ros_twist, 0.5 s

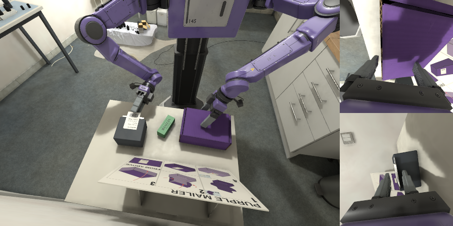R 433 -331 80, 90 -40 -15, -15 3 -99, 33. L 474 -12 89, 14 -41 -90, 95 -22 24, 94. Base. Camera 840 -196 693, -54 4 -84, 4 100 2

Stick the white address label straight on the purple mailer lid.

right_twist: {linear: {x: 0.000, y: 0.001, z: 0.000}, angular: {x: 0.00, y: 0.00, z: 0.00}}
right_gripper: {position: 0.002}
left_twist: {linear: {x: -0.001, y: 0.000, z: -0.001}, angular: {x: 0.00, y: 0.00, z: 0.00}}
left_gripper: {position: 0.094}
cmd_vel: {linear: {x: 0.000, y: 0.000}, angular: {z: 0.000}}
